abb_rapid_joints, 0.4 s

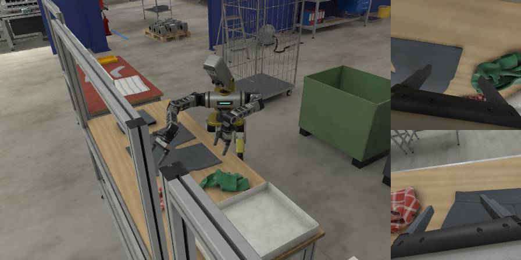R joints 106 27 -115 41 -108 67 67, 703 -411 909, 48 -52 -71, -73 -69 0, 110. L joints 110 2 -106 44 -58 75 -22, 596 -25 911, 16 -31 -94, 88 47 0, 110. Torso joints 232. Base. Camera 2153 45 1977, -85 -12 -51, -10 99 -6
T_ROB_R: MoveAbsJ [105.9,26.8,-115.5,41.2,-107.6,67.2,66.5], vmax, fine, tool0;
T_ROB_R: g_MoveTo 110.0;
T_ROB_L: MoveAbsJ [109.5,1.7,-105.9,44.4,-58.1,74.9,-21.7], vmax, fine, tool0;
T_ROB_L: g_MoveTo 110.0;
Set_torso [232.1];
Set_base [0.0,0.0,0.0];

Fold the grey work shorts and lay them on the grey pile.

T_ROB_R: MoveAbsJ [105.9,26.9,-115.5,41.3,-107.6,67.2,66.5], vmax, fine, tool0;
T_ROB_L: MoveAbsJ [109.7,1.8,-106.1,44.7,-58.4,74.8,-21.5], vmax, fine, tool0;
Set_base [-0.1,0.1,0.0];
